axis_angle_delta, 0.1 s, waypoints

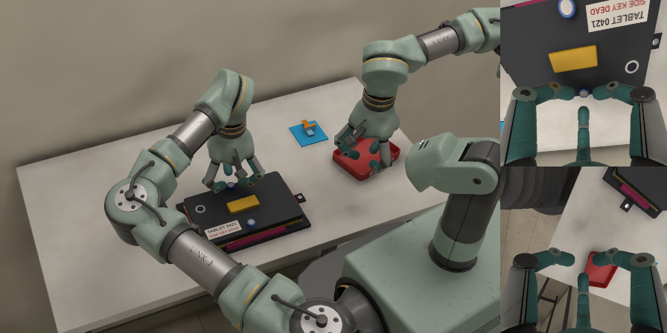R 366 -152 122, 0 0 -100, 99 -16 0, 30, tips 0 -23 133, 20 11 132, -20 11 132. L 508 82 55, 0 0 -100, -20 98 0, 30, tips 0 23 132, 20 -12 132, -20 -11 132. Base. Camera -311 568 1081, 58 -38 -72, -53 -85 1

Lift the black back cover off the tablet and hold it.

right position: 0.0 0.0 0.0; rotation: -0.32 0.08 -0.94 0.1; gripper: 2.9; thumb: 0.0 0.0 0.0; index: 0.0 0.0 0.0; middle: 0.0 0.0 0.0
left position: -2.5 1.6 1.0; rotation: 0.00 0.01 -1.00 10.8; gripper: 3.0; thumb: 0.0 -0.1 0.0; index: 0.0 0.0 0.0; middle: 0.0 0.0 0.0
base: 0.0 0.0 0.0
